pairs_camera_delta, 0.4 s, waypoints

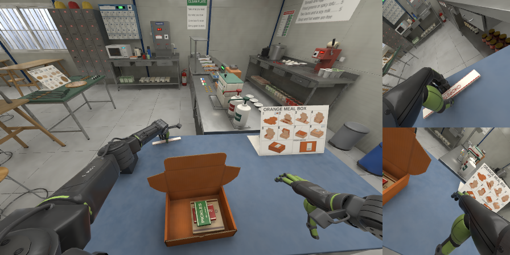R 339 261 430, 0 80 60, -6 -60 80, 96, tips 15 -36 106, 21 130 107, 4 130 108, -13 131 104, -31 125 83. L -170 85 898, 1 79 61, 20 59 -78, 20, tips 15 -25 125, 21 -61 126, 4 -60 125, -13 -59 122, -27 -57 109. Base. Camera 628, 0 -79 -61

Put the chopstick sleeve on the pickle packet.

R: position x=+0 y=+0 z=+1 rotation rx=-0.1 ry=+0.0 rz=-0.1 thumb thumb_x=+0 thumb_y=+0 thumb_z=+1 index index_x=+0 index_y=-1 index_z=+0 middle middle_x=+0 middle_y=+0 middle_z=+0 ring ring_x=+0 ring_y=+0 ring_z=+0 little little_x=+0 little_y=+0 little_z=+0 | L: position x=-1 y=-3 z=-4 rotation rx=-0.2 ry=-0.2 rz=+0.1 grip=-15 thumb thumb_x=+2 thumb_y=-26 thumb_z=-8 index index_x=-1 index_y=+14 index_z=-5 middle middle_x=+0 middle_y=+8 middle_z=-3 ring ring_x=+1 ring_y=+4 ring_z=-1 little little_x=+0 little_y=+0 little_z=+0 | base forward=+0 left=+0 turn_left=+0.0
